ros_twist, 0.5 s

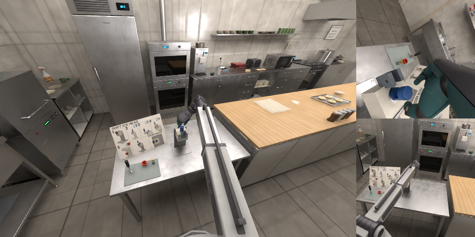R 736 166 295, 27 20 -94, -62 78 -1, 21, tips 15 19 122, 15 76 123, 7 35 83, -9 31 77, -18 31 68. Base. Camera 42 174 876, 80 2 -60, 3 -100 0

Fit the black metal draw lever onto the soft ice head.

twist: {linear: {x: -0.035, y: 0.186, z: -0.016}, angular: {x: -0.01, y: -0.01, z: 0.45}}
gripper: {position: 0.019}
thumb: {thumb_x: 0.000, thumb_y: 0.007, thumb_z: -0.001}
index: {index_x: 0.000, index_y: -0.006, index_z: 0.000}
middle: {middle_x: 0.000, middle_y: 0.002, middle_z: 0.006}
ring: {ring_x: 0.001, ring_y: 0.000, ring_z: 0.000}
little: {little_x: 0.000, little_y: 0.002, little_z: 0.001}
cmd_vel: {linear: {x: 0.000, y: 0.000}, angular: {z: 0.000}}
